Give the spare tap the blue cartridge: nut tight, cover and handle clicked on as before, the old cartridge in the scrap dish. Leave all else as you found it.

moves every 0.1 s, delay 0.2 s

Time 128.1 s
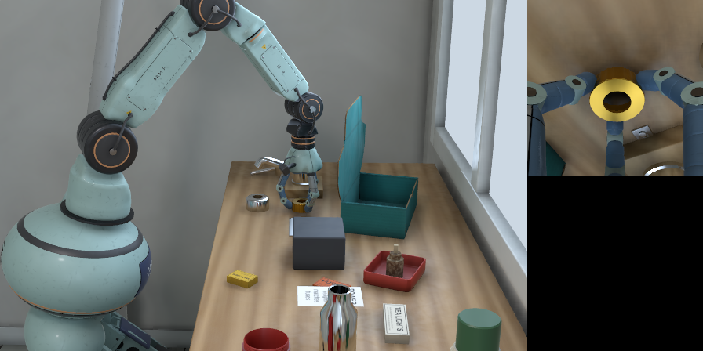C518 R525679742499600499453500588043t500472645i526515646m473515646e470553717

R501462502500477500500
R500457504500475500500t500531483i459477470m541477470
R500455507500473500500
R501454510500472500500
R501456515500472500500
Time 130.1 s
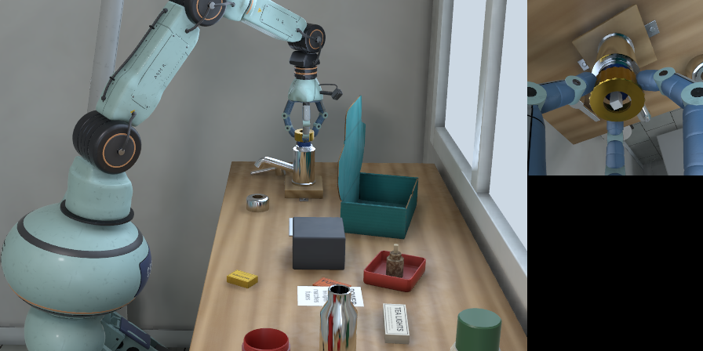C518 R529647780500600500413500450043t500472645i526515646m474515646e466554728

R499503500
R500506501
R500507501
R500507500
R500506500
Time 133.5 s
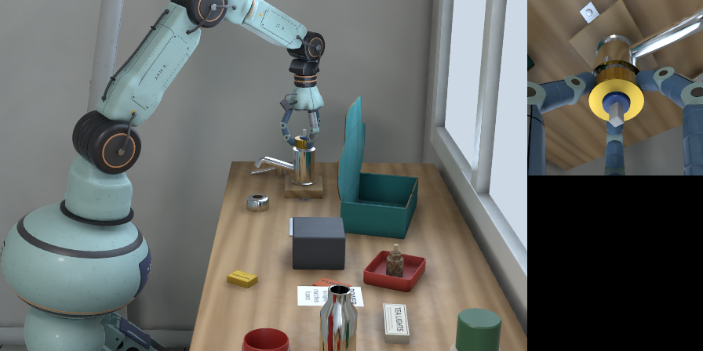C518 R528651779500600500480500598043t500472645i526515645m474515646e467555729

R500502502501556500500t500534481m544478466
R500502502501556500500i455478465
R501502501500555500500m545477465
R501502501500555501500
R501502501501556501500
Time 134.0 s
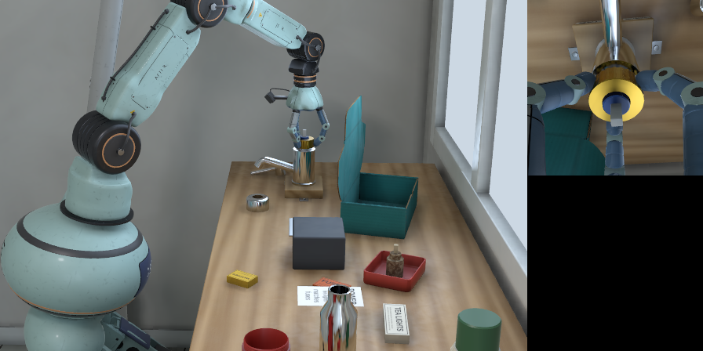C518 R528651779500600500574500567043t500472645i526515645m474515645e466555729

R501502501501555500500
R501502501500556500500
R501502500500556500500
R501502500501555500500
R501502500501555500500
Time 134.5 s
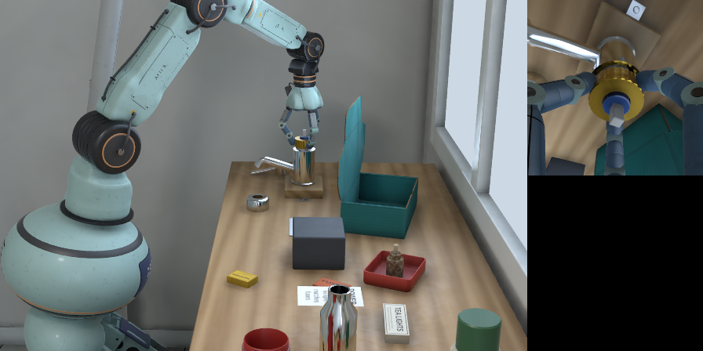C518 R528651780500600500595500469043t500472645i526515645m474515645e466555729

R501502499500555500500
R501502499500556500500
R501502499501556500500
R501502499501556500500
R501502499500556501500
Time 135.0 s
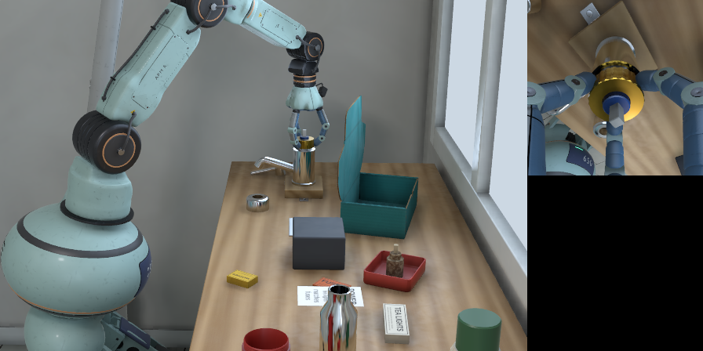C518 R528651780500600500511500401043t500472645i526515645m474515645e466555729

R500502499500552501500t500526487i464482477m537482477
R500502498500537500500t500509497i486493495m514493495
R500502499500520500500t500499500i501500500m499500500
R500502499500508500500t500497500i502502500m498501500
Rt500496500i503503500m496502500
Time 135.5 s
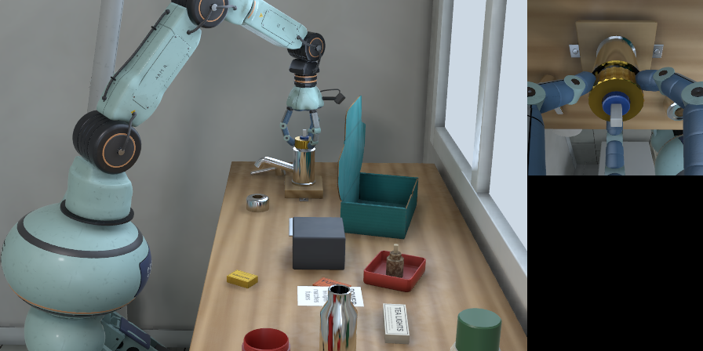C518 R528651780500600500441500420045t500471645i527515646m473515646e467555729

Rt500493500i505504500m495504500
Rt500493501i505503501m495504501
R500500500500497500500t500496501m498502501
R500500500500478500500
R500500500500456499500
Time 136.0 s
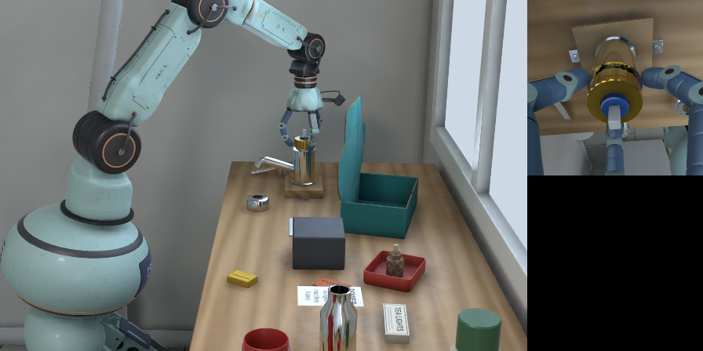C518 R528652779500600500438500422060t500462646i533519646m467519646e467555729

R500500500500446499500
R500499500500446500500
R500499500500446500500
R500500500500445499500
R500500500500445499500
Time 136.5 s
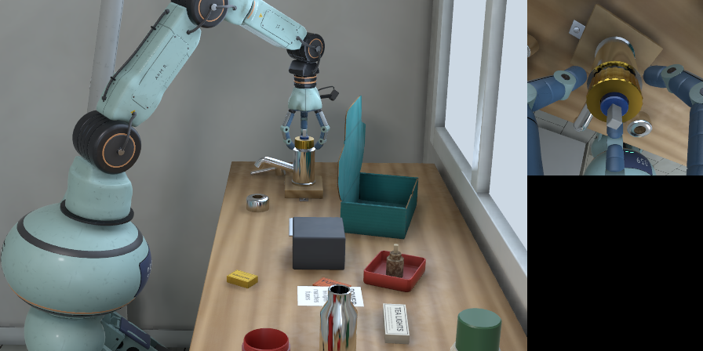C518 R528652779500600500518500402061t500462646i533519647m467519647e467555729

R500499500499445500500
R500499500499445500500
R500500500500446500500
R500500500500446500500
R500500500500445500500
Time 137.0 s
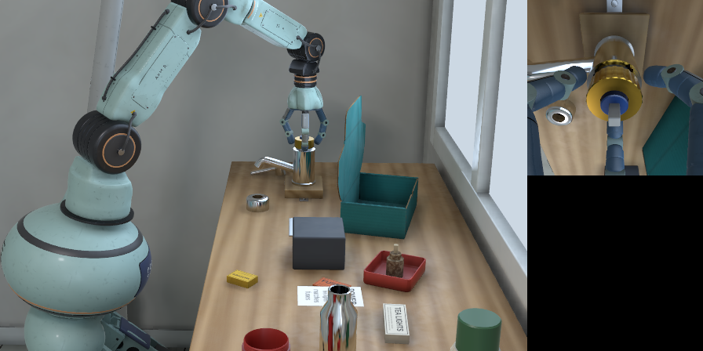C518 R528651779500600500594500466061t500462646i533519647m467519647e466555729

R500500500500444500500
R500500500500446499500
R500499500500446499500
R500499500499445500500
R500500500499446500500
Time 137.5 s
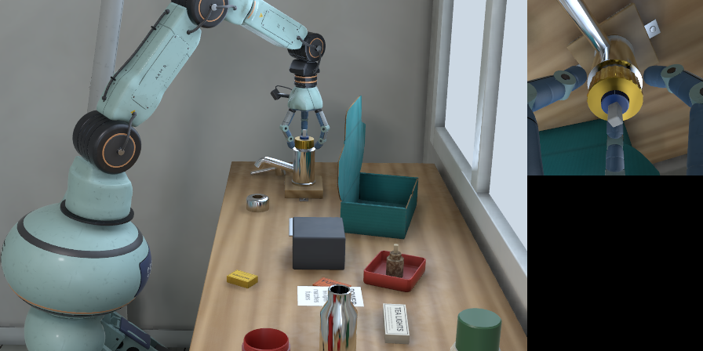C518 R528651779500600501577500564061t500462646i533519647m467519647e466555729

R500500500500446500500
R500499500500446499500
R500499500500445499500
R500500500500445500500
R500500500499446500500
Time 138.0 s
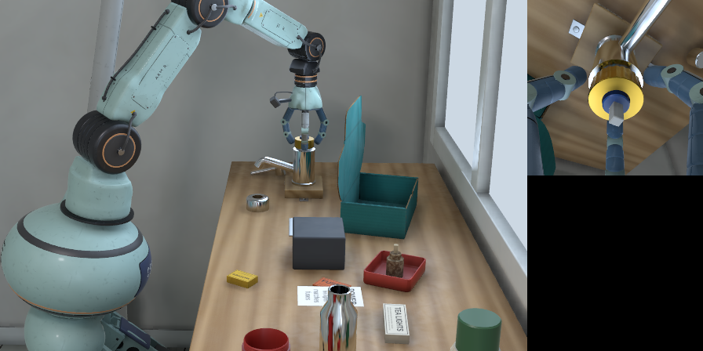C518 R528651779500600500484500599061t500462646i533519647m467519647e466555729

R500500500499445499500
R500499500500445499500
R500499500500445500500
R500500500500446500500
R500500500500445500500
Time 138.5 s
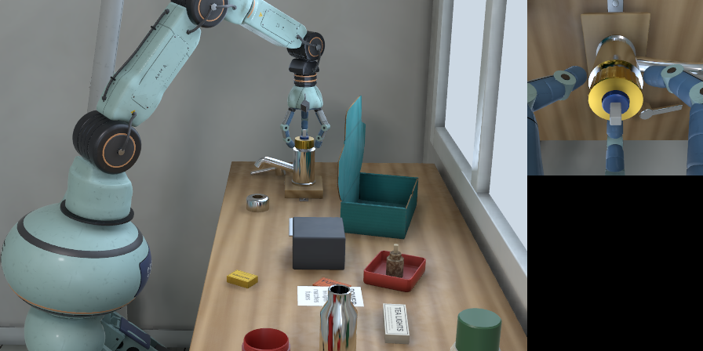C518 R528651779500600500403500526061t500462646i533519647m467519647e466555729

R500499500500448499500t500506500i495497500m506497500
R500500500500464499500t500504500i495497499m506497499
R500500500500481500500t500518495i477487492m523487491
R500500500500492500500t500505500i496498500m505497500
Rt500501500i498499500m504499499
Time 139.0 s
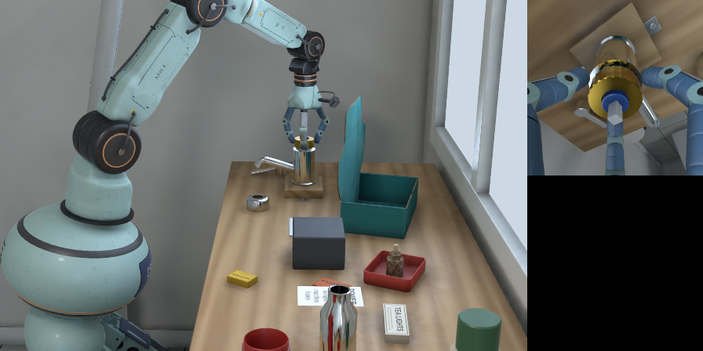C518 R528651779500600500411500454051t500466646i529517646m472516646e466554729

Rt500517493i477486489m525487488
Rt500533482i460476471m542477470
R500500500500504500500t500540476i454473460m548474459
R500500500500523500500t500538477i455474461m547474460
R500499500500543501500
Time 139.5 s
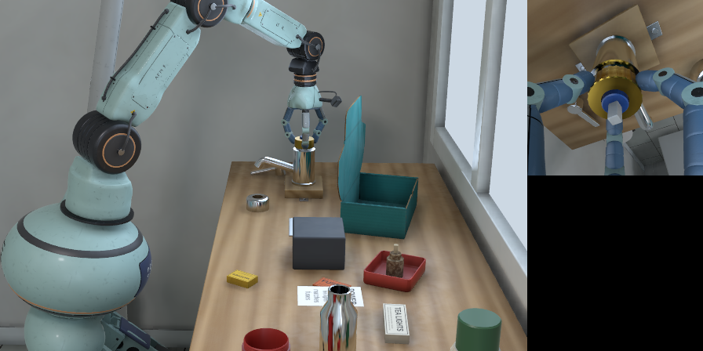C518 R528651779500600500413500451043t500471645i526515645m473514646e466554729

R500499499500553501500m546474461
R500499499500554500500
R500499500500555500500
R500499500500555500500
R500499500501555500500
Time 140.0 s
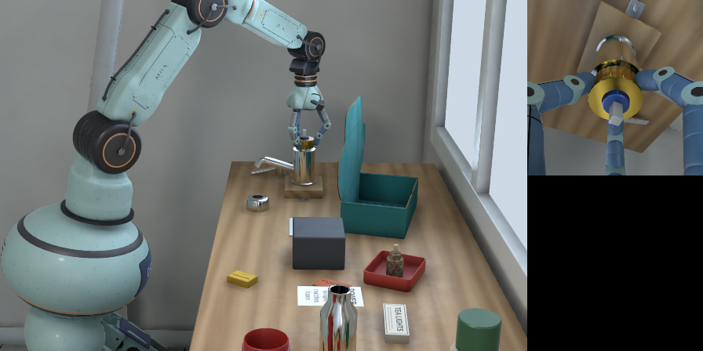C518 R528651779500600500405500533043t500471645i526514645m474515645e466555729

R500499500501555500500t500537478i453476461
R500499500500555501500
R500499500500554501500
R500499500500555500500
R500499500500555500500
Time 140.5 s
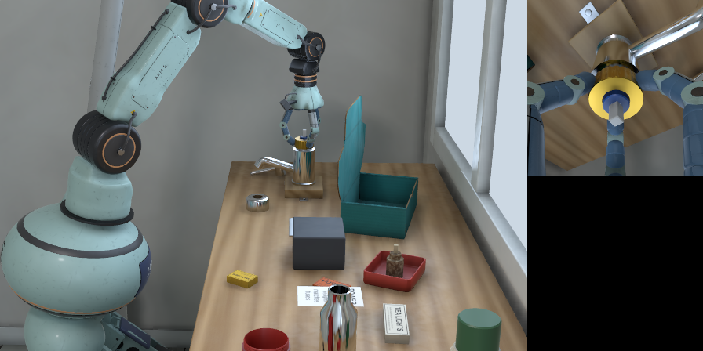C518 R528651779499600500481500598043t500472645i526514645m474515645e467555729

R500499500501554500500
R500499500501555500500
R500499500500555500500
R501499500500555500500
R501499500501555500500
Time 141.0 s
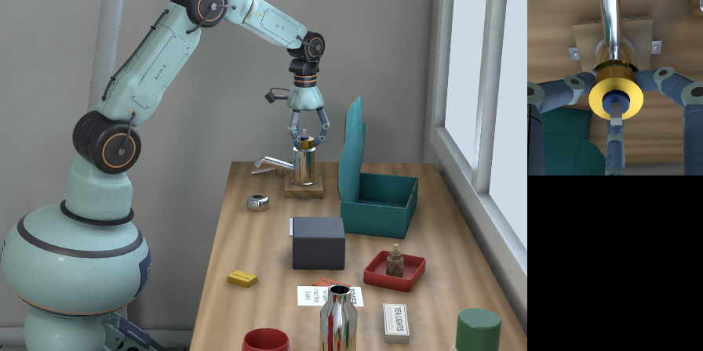C518 R528651779500600500575500566043t500472645i526514645m474515645e466555729

R501499500501555500500
R501499500501555500500
R501499500501555500500
R501499500501555500500
R501499500500555500500
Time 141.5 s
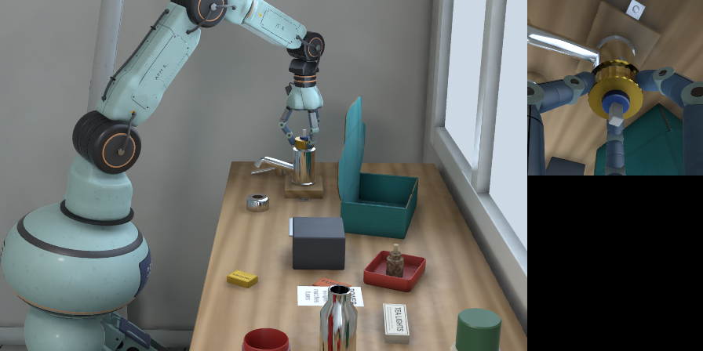C518 R528651780500600500595500469043t500471645i526514645m474515645e466554729

R501499499500555500500
R501499499501554500500i453477460
R501499499501555500500
R501499499500555500500
R500499499500555500500
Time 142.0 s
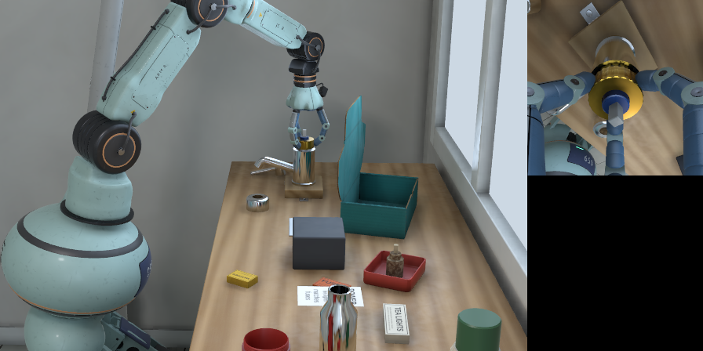C518 R528651780500600500522500402043t500471645i526515645m474515645e466555729

R500499499501552500500t500529486i461480474m539479474
R500499499500537500500t500510496i485492494m515492494
R500499499500519500500t500499500i501500500m499500500
R500499499500507500500t500497500i502502500m498501500
R500500499500502500500t500496500i503503500m497502500
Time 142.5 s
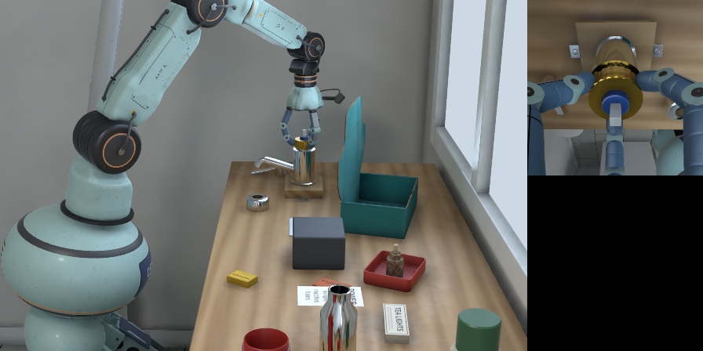C518 R528651780500600500439500421046t500470645i527515646m472515646e466555729

R500500500t500494500i505504500m495503500
Rt500493501i505503501m495504500
R500500500500496500500t500496501m497502500
R500500500500477500500
R500500500500457500500
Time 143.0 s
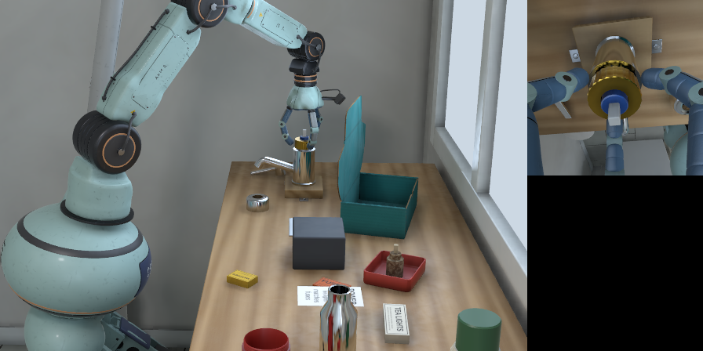C518 R528651779500600500439500421061t500461646i532519646m466519646e466555729

R500500500500447499500
R500500500500445499500
R499500500500445500500
R500500500500445500500
R500500500500445500500
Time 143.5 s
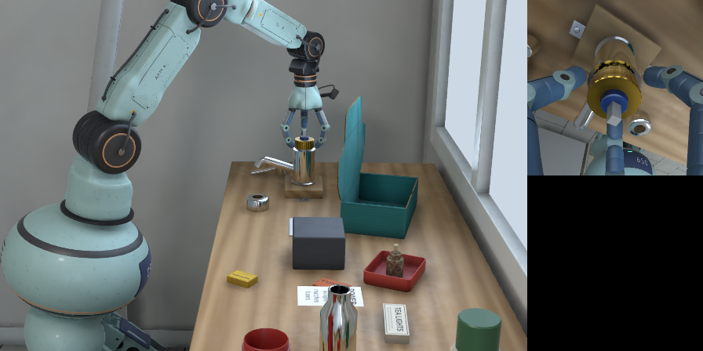C518 R528651779500600500528500404061t500461646i533519646m466519646e466554729

R500500500499445499500
R500500500499445499500
R500500500500445500500
R500500500500446500500
R500500500500446500500
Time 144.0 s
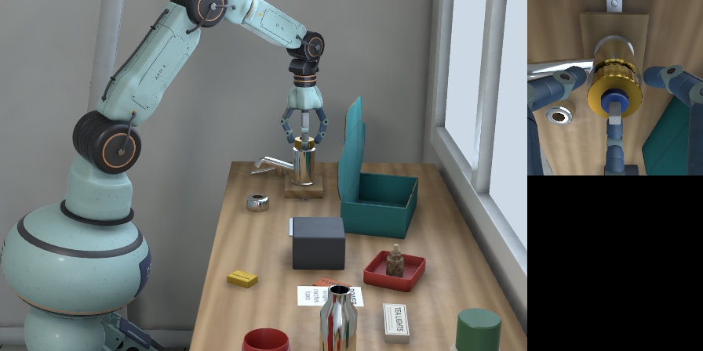C518 R528651779500600500594500466061t500461646i533519646m466519646e466554729

R500500500500445500500
R500501500499445500500
R500500500499446499500
R500500500500445499500
R500500500500446500500
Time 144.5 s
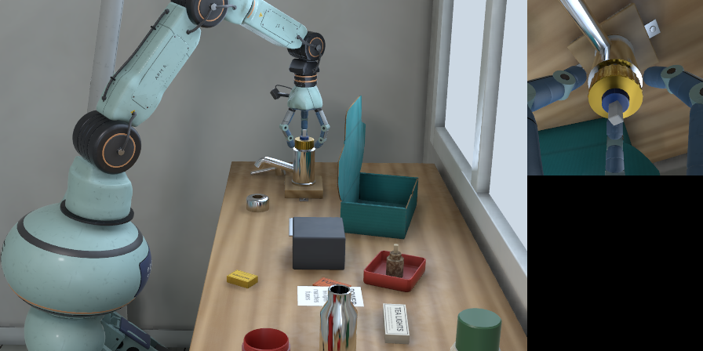C518 R528651779500600500577500564061t500461646i533519646m466519646e466555729

R500500500499445500500
R500500500499445500500
R500500500500445500500
R500500500500446500500
R500500500500446499500
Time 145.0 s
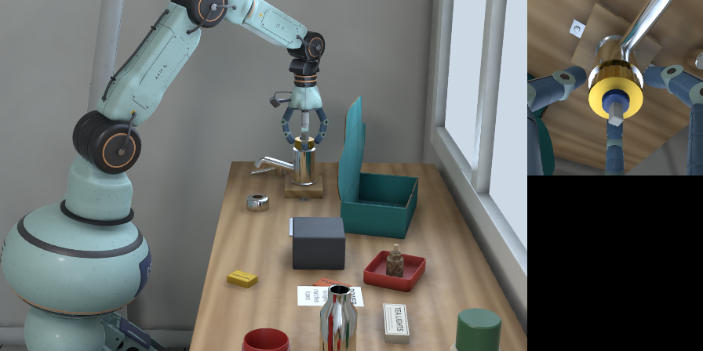C518 R528651779500600500483500599061t500461646i533519646m466519646e466555729

R500500500500446499500
R500500500500445500500
R500500500499445500500
R500500500500446499500
R500500500500446499500
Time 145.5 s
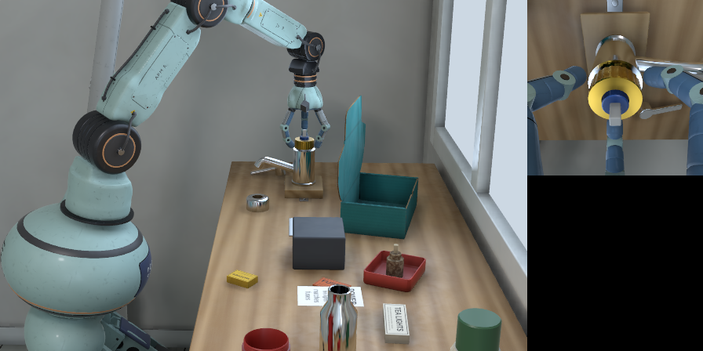C518 R528651779500600500407500535061t500461646i533519646m466519646e466555729

R500500500500448500500t500505500i495497500m505498500
R500500500500463500500t500511500i491494500m510495500
R500500500500481500500t500505500i497498500m504498500
R500500500500492500500t500510497i486491495m514492496
R500500500t500525489i468481481m532482482
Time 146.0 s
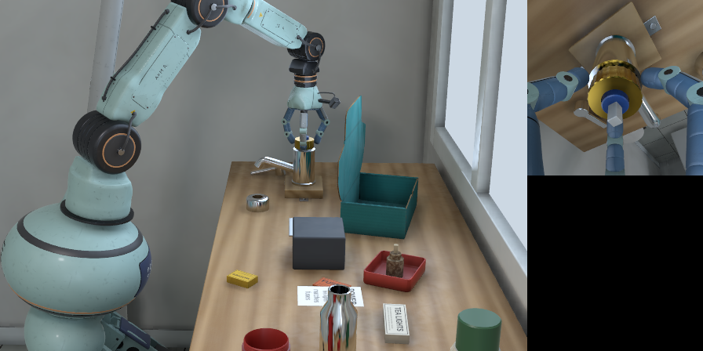C518 R528651779500600500412500453048t500468646i528516647m472516646e466555729

Rt500538478i455474463m545475464
Rt500539476i454474461m546475461
Rt500538477
Rm546475462
R499498500
R499497499
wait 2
R499498499500523500500
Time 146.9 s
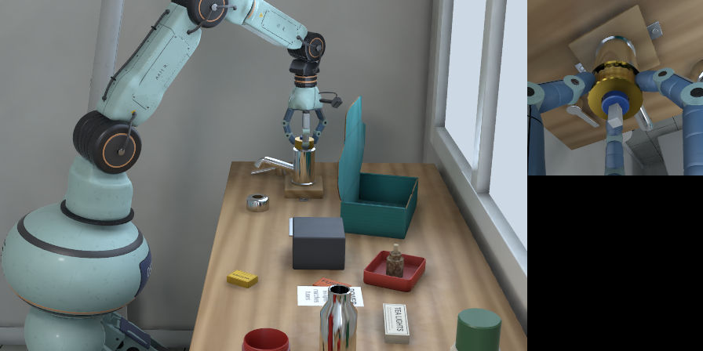C518 R528651779500600500414500450043t500471645i525515645m473514645e466555729

R499498500500546500500
R499498500500554500500
R499498500500556500500
R499498500500555500500
R500498500500555500500
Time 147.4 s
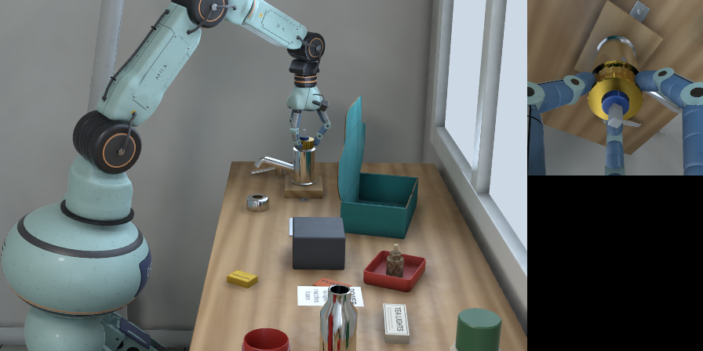C518 R528651779500600500406500533043t500471645i525515645m474515645e466555729

R500498500501555500500
R500498500501555500500
R500498500500555501500
R500498500500555501500
R500498500500554500500
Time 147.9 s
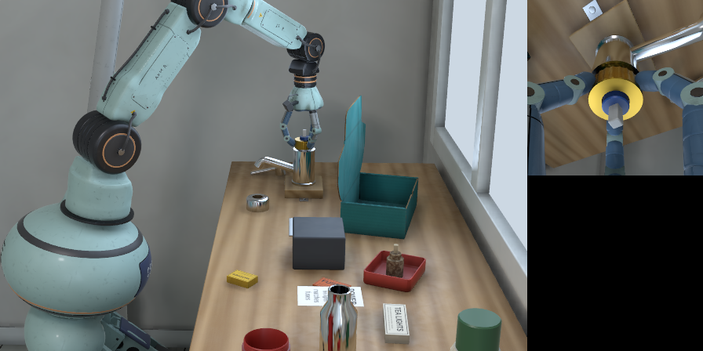C518 R528651779500600500471500596043t500471645i526515645m474515645e467555729

R500498500500554500500
R500498500501554500500t500537478m546476462
R500498500501555500500
R500498500500555500500
R501498500500554500500
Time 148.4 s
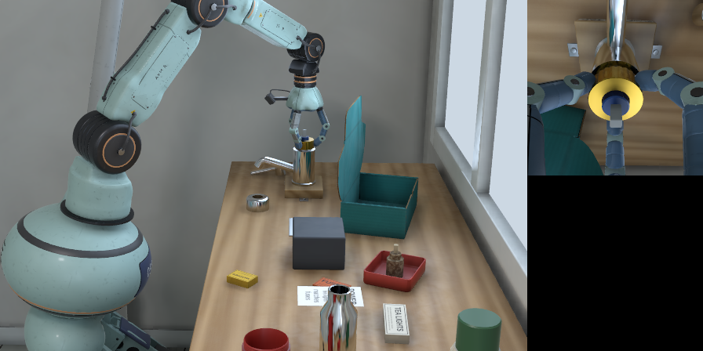C518 R528651779500600500568500573043t500472645i526514645m474515645e466555729

R501498500501555500500
R501498500501555500500
R501498499501555500500
R501498499501555500500
R501498499500555500500
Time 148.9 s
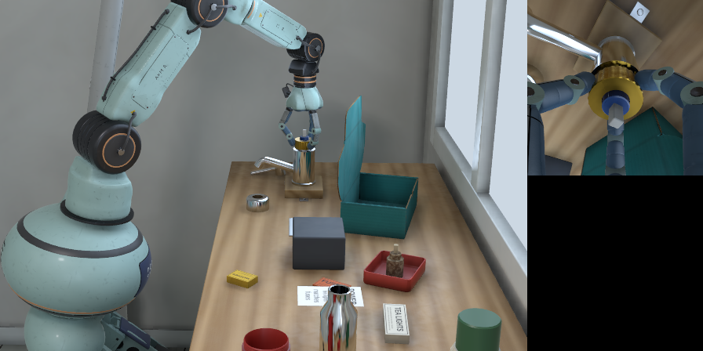C518 R528652779500600500598500479043t500471645i526514645m475515645e466555729

R501498499500555500500
R500498499501556500500i453476461m545475462
R500498499501555500500
R500498499500555500500
R500498499500555500500
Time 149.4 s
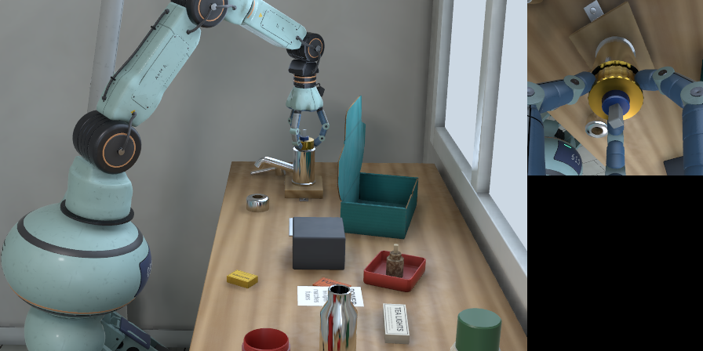C518 R528652780500600500531500405043t500471645i526514645m474515645e466555729

R500498499501555500500
R500498499501552500500t500529485i461480474m538479475
R500498499500536500500t500511496i485492494m515492494
R500498499500519500500t500499500i501500500m500501500
R500498499500508500500t500497500i502501500m498502500
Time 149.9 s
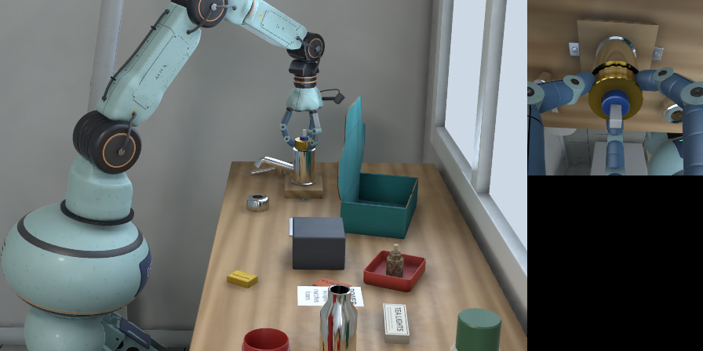C518 R528652780500600500443500418044t500471645i526514646m474515646e466555729

Rt500496500i503502500m497502500
Rt500494500i505504500m495503500
R499500500500500500500t500494501m495503500
Rt500496501m497502500
R500500500500497500500m499500501
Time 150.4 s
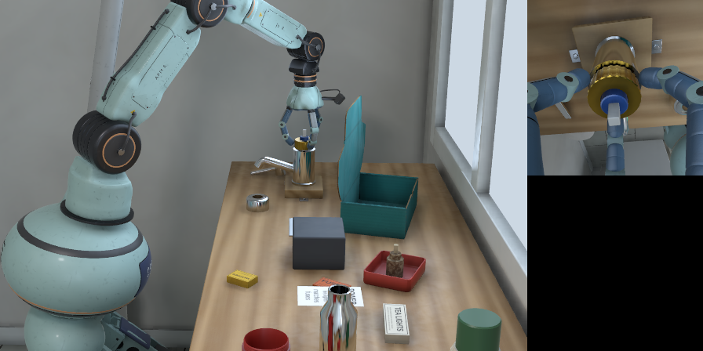C518 R528651779500600500437500422058t500463645i532518646m468519646e466554729

R500500500500479500500
R500500500500460500500
R500500500500452500500
R500500500500450500500
R500500500500450499500
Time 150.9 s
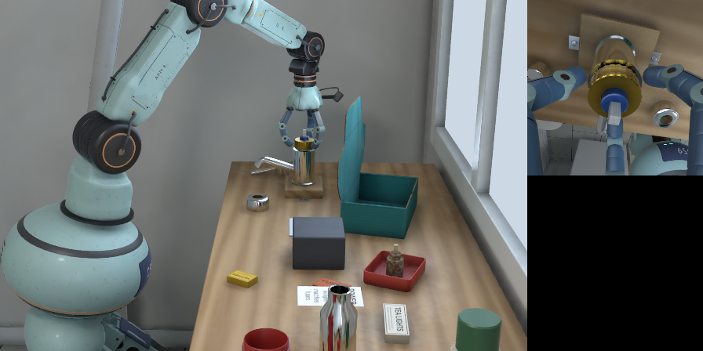C518 R528651779500600500482500402061t500462646i533519646m467519647e466554729

R500500500500450499500
R500500500499450500500
R500500500499450500500
R500500500500450500500
R500500500500450500500
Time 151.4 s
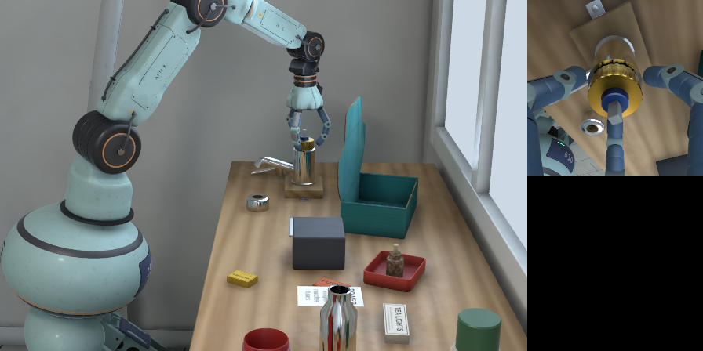C518 R528651779500600500570500429061t500462646i533519646m467519647e466554729

R500500500500449500500
R500500500500449500500
R500500500500451500500
R500500500500453499500t500505501i495498501m506497500
R500500500500466499500t500511501i490495501m510495500
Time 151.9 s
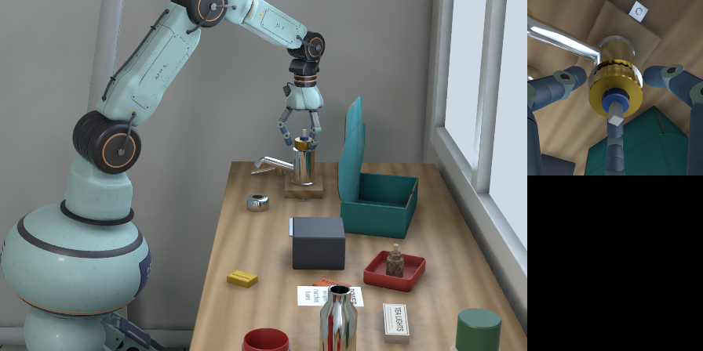C518 R528651779500600500599500516061t500462646i533519646m467519647e466555729

R500500500500481500500t500504499i495497499m506497498
Rt500519493i477487490m523486490
R500500500500498500500t500529486i464479477m537479477
Rt500537479i456474466m544476466
Rt500538477i455474463m546475462
